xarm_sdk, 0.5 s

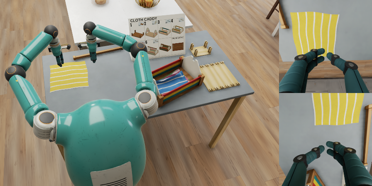R 553 -55 1041, 0 1 -100, 100 -7 0, 4, tips 0 -11 146, 12 10 147, -12 10 147. L 573 148 1037, 0 -1 -100, -100 7 0, 4, tips 0 11 146, 12 -10 146, -12 -10 147. Base. Camera -595 50 2090, 60 -22 -77, -29 -95 5
right.set_servo_cartesian([553.4, -55.1, 1040.8, 179.8, -0.3, 86.1])
right.set_gripper_position(28)
right.move_thumb(0.0, -11.2, 145.6)
right.move_index(11.5, 9.7, 147.0)
right.move_middle(-11.5, 10.4, 147.1)
left.set_servo_cartesian([572.6, 147.7, 1037.2, -179.9, -0.6, -94.2])
left.set_gripper_position(28)
left.move_thumb(0.0, 11.3, 145.5)
left.move_index(11.5, -9.8, 146.4)
left.move_middle(-11.5, -10.0, 146.6)
base.move(0.0, 0.0, 0.0)

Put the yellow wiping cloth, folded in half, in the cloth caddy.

right.set_servo_cartesian([551.6, -54.9, 1001.1, 179.5, -0.3, 86.1])
right.set_gripper_position(26)
right.move_thumb(0.0, -11.1, 145.6)
right.move_index(11.5, 9.6, 147.0)
right.move_middle(-11.5, 10.3, 147.1)
left.set_servo_cartesian([570.5, 147.8, 997.7, -179.5, -0.6, -94.2])
left.set_gripper_position(27)
left.move_thumb(0.0, 11.6, 145.6)
left.move_index(11.5, -9.7, 146.5)
left.move_middle(-11.5, -9.9, 146.6)
